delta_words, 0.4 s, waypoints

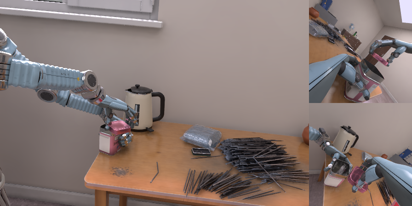R -117 430 947, -10 100 -1, 74 8 66, 77, tips 22 60 130, 25 153 126, 7 153 128, -11 151 121, -28 156 103. L -139 526 1043, -44 21 -88, -90 0 44, 79, tips 16 -37 128, 25 -132 128, 7 -132 127, -11 -133 122, -28 -130 106. Camera 1287, 3 33 95, 100 -8 0

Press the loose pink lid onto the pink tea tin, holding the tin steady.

R left 25 up 10 away 55 ccw 16 tipright 3 close 15t500510499i500494502m500495501r500495501 L right 0 tipaway 0 close 15t500494502i500506500m500502500r500502500l500499500
